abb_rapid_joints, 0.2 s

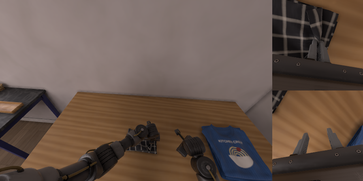R joints -4 11 -13 115 -4 -88 -32, 441 -249 931, 37 -6 -93, 71 -62 33, 50. L joints 27 -10 -44 56 -25 -70 71, 497 -63 833, 18 -8 -98, 3 -100 9, 7. Torso joints 945. Base. Head 7 41. Camera 134 10 1649, 75 9 -66, 12 -99 0
T_ROB_R: MoveAbsJ [-4.2,10.6,-12.7,115.2,-3.9,-88.3,-31.6], vmax, fine, tool0;
T_ROB_R: g_MoveTo 50.1;
T_ROB_L: MoveAbsJ [27.4,-10.2,-44.4,55.8,-24.7,-70.1,71.4], vmax, fine, tool0;
T_ROB_L: g_MoveTo 6.5;
Set_torso [945.1];
Set_base [0.0,0.0,0.0];
Set_head [7.0,41.3];

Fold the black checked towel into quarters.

T_ROB_R: MoveAbsJ [-4.2,10.6,-12.8,115.3,-3.9,-88.3,-31.6], vmax, fine, tool0;
T_ROB_L: MoveAbsJ [26.7,-9.7,-43.8,57.1,-25.2,-70.3,71.5], vmax, fine, tool0;
T_ROB_L: g_MoveTo 41.0;
